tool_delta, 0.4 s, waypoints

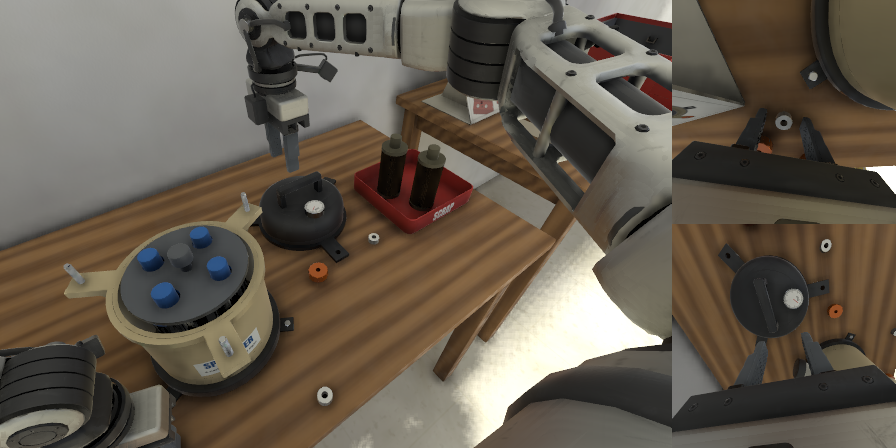R -90 320 488, 0 100 -1, 59 -1 -81, 48. L -235 493 91, 0 100 0, 95 0 31, 48. Base. Camera 507, 0 70 71, 100 0 0

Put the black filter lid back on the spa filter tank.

R538477536500500499500 L500500500 B500500500
